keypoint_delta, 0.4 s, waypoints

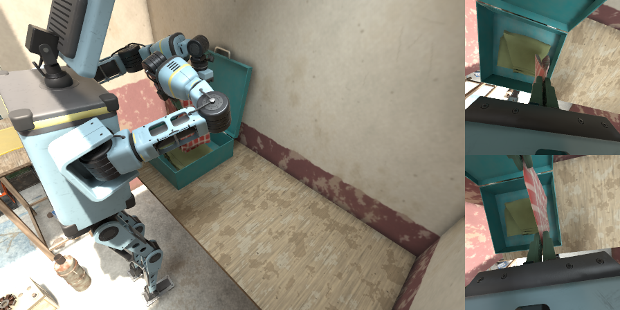R -213 537 900, 22 94 24, 74 0 -67, 5. L -124 531 1001, 1 100 1, 74 0 -68, 4. Base. Camera 924, 1 66 75, 100 -2 0

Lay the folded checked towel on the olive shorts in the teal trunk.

R546611522491505492495505484 L553615513486500496494499492 B500500500
